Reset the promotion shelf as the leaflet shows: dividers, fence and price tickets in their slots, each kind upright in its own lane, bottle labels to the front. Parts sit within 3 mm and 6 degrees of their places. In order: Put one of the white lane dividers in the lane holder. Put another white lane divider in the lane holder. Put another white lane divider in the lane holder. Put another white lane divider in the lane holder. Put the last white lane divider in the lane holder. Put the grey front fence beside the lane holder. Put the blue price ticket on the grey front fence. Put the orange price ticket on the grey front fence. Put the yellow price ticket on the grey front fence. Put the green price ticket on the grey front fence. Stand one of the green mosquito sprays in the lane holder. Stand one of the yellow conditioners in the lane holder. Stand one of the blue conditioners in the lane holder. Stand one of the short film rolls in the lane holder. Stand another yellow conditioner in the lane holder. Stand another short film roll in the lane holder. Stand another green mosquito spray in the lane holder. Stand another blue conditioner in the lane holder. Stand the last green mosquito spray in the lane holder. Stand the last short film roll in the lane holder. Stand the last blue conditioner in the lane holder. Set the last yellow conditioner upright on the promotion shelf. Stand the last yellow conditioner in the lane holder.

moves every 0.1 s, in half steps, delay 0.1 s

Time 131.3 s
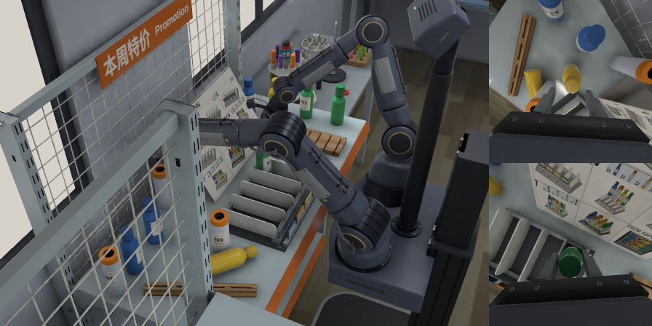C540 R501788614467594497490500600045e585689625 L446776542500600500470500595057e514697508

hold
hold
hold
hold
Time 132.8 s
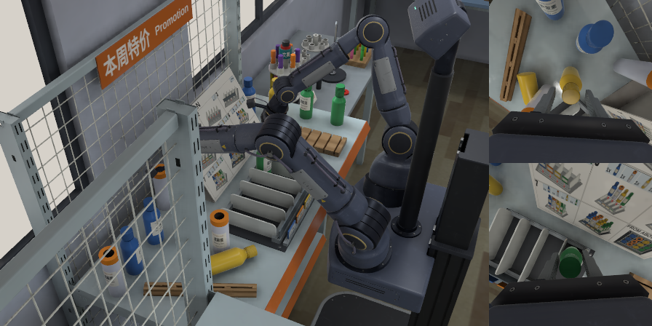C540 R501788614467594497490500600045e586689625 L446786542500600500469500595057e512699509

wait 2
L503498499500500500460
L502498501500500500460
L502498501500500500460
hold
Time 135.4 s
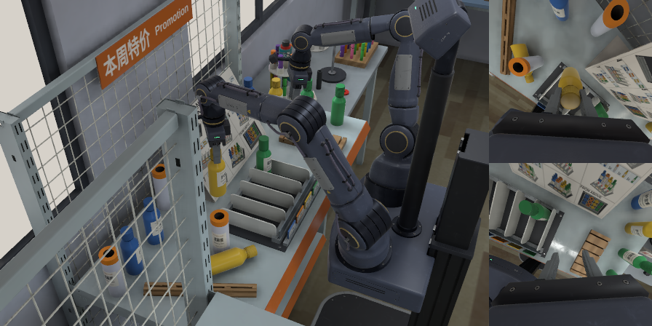C540 R532761645491600499490500600045e610684623 L470760568500600500480500598033e526690514

R548484561501500487500 L583492587501510498500
R532492542 L582498584500510500500
R518498520 L574512576502508501500
L563526563502506501500
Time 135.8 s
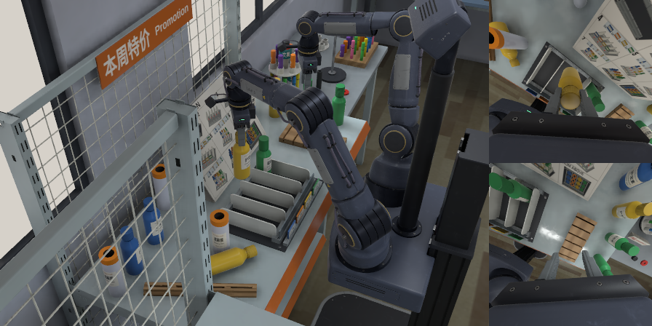C540 R542757660500600499490501600045e611684624 L489760588500600499488501599033e531689523

L539534536501504498500
L519536517
L506520500
L503506497
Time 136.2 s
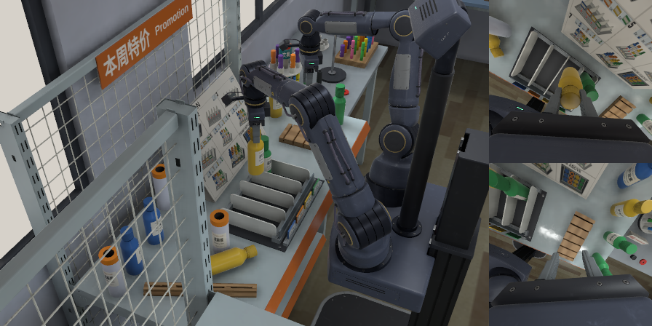C540 R543757661500600500490500600045e611684624 L498767598501600500492500600033e532691529

hold
hold
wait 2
L500496496
R500496496 L498496495
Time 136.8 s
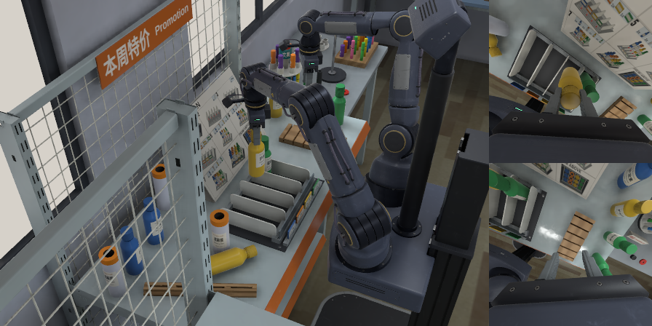C540 R543757660500600500490500600045e611684624 L498768598501600500491500600033e532691530

hold
R502498496
hold
hold
L499528497
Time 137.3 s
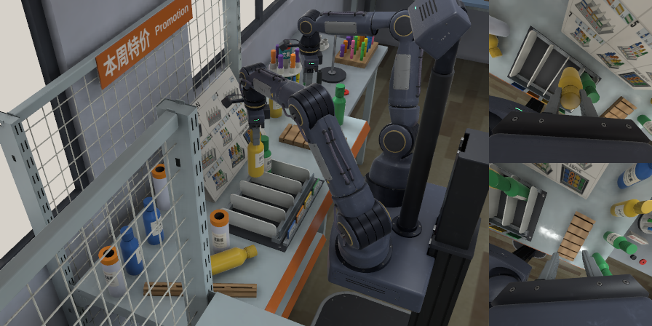C540 R543757660500600500490500600045e611684624 L498768598501600500491500600033e532691529

L494558498
L495570496
L499566497e481518514
L503552497499500502500e484516513
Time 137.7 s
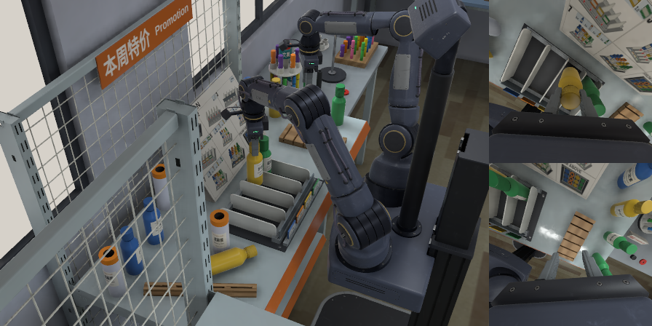C540 R543757660500600500490500600045e611684624 L497781598501600500491500600033e530693532

L503538497499500502512e491512511
L501516498
hold
hold
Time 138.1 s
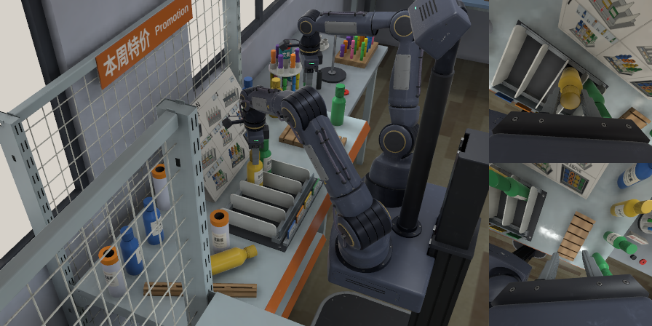C540 R543757660500600500490500600045e611684624 L497787598500600499491501600039e528696534

hold
hold
L502472496
L500444496500500500513
L492426488
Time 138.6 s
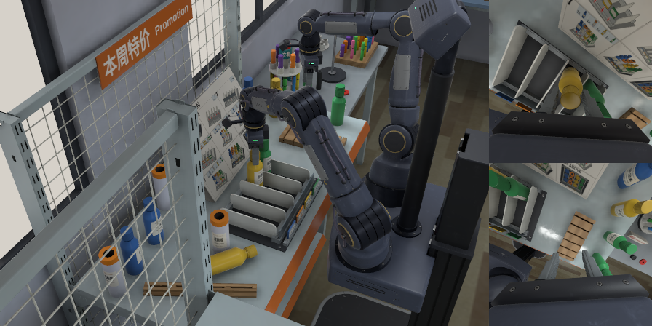C540 R543757660500600500490500600045e611684624 L497787598500600499491501600045e528695533

L479424478
L454434459500498504500
L435454443500498506500
L421476430500498506500
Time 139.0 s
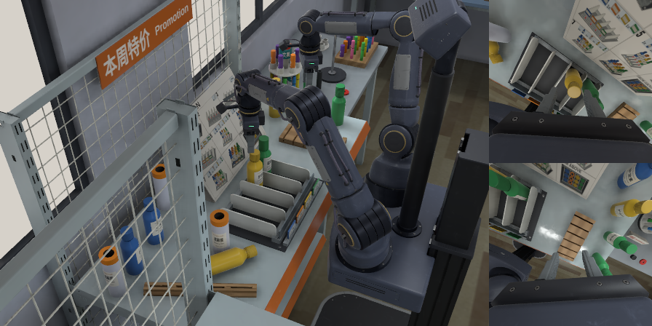C540 R543757660500600500490500600045e611684624 L491770593499600500491500600058e530692527

L413494423499498508500
L409502421499498508500
L409504423499498508500
L407506427499498508500
